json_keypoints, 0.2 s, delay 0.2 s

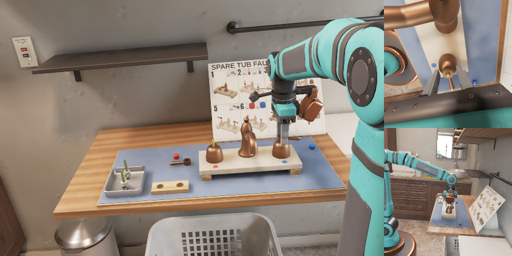R 570 -64 872, 0 -1 -100, 99 -14 0, 40. Camera -289 292 1364, 90 -8 -44, -14 -99 -9
{"arm": {"points": [569.9, -63.7, 992.0, 540.4, -60.2, 871.9, 599.8, -68.7, 872.0]}}

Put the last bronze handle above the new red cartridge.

{"arm": {"points": [575.2, -45.5, 1060.3, 545.9, -51.2, 940.3, 605.0, -41.0, 940.4]}}
